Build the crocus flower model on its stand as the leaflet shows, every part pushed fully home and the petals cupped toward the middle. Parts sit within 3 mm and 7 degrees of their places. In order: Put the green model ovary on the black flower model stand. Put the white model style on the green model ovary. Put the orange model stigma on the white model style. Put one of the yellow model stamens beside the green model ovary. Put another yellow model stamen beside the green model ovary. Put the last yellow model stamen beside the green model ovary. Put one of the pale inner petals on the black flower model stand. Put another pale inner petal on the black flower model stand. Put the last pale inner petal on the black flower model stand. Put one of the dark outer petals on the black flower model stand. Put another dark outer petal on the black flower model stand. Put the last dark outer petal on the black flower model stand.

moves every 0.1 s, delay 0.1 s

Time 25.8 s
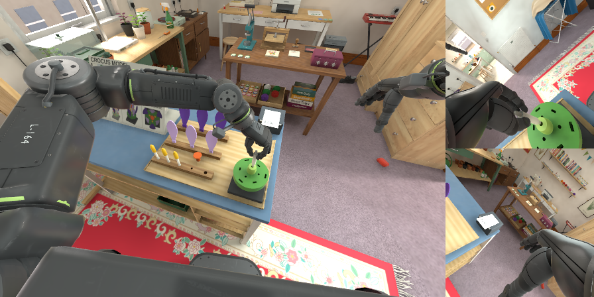C550 R590565325500600500513500599080t513490603i518589604m503590605r489590602l476588586e616513233 L525598320503600501406502533007t514472605i520452605m505452606r492465551l482467547e431545317 E507552

L498504499t499495499
L498504499
L499504499
L499505499
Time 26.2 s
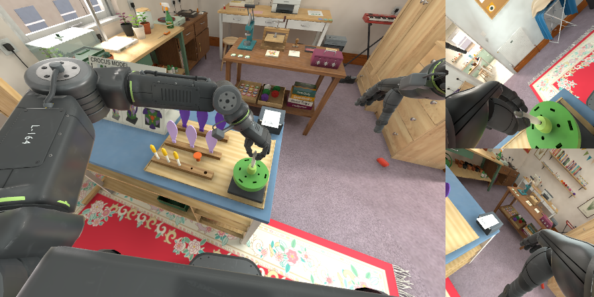C550 R590565325500600500513500599080t513490603i518589604m503590605r489590602l476588586e617513233 L525599320503600501406502533007t513472605i520452605m505452606r492465551l482467547e431546317 E507552

L499505499
hold
hold
hold
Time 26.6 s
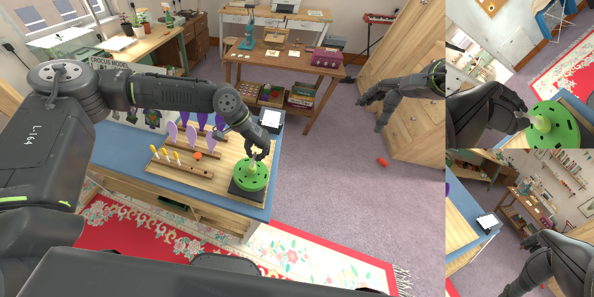C550 R590565325500600500513500599080t513490603i518589604m503590605r489590602l476588586e617513233 L525600320503600501406502533007t513472605i520452605m505452606r492465551l482467547e431547317 E507552

L500503498501500501500
L500506498502500502500
L501508497503500503500
L501508497503500503500e506489500
L500506498
